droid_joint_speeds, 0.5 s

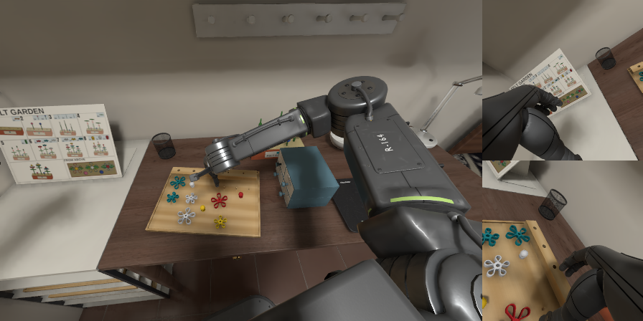R joints 100 32 -117 114 48 -64 93, 514 -72 127, 0 -1 -100, 100 8 0, 63, tips 13 1 105, 20 77 105, 6 77 105, -8 34 56, -18 33 50. L joints 155 77 -132 119 88 -74 40, 459 337 353, 0 0 -100, -100 0 0, 81, tips 13 10 103, 18 -89 104, 3 -90 105, -11 -90 102, -24 -88 86. Torso joints 671. Base. Head -21 46. Camera 129 -27 592, 65 -25 -72, -35 -93 0

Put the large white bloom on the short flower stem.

[-0.25, -0.52, -0.01, -0.15, -0.21, -0.11, 0.24, 0.22, 0.000, 0.000, 0.000, 0.000, 0.000, 0.000, 0.000, 0.000, 0.000, 0.000, 0.000, 0.000, 0.000, 0.000, 0.000, 0.00, 0.00, 0.00, 0.01, -0.01, 0.00, 0.01, 0.00, 0.000, 0.000, 0.000, 0.000, 0.000, 0.000, 0.000, 0.000, 0.000, 0.000, 0.000, 0.000, 0.000, 0.000, 0.000, 0.003, 0.000, 0.000, 0.000, 0.00, 0.00]
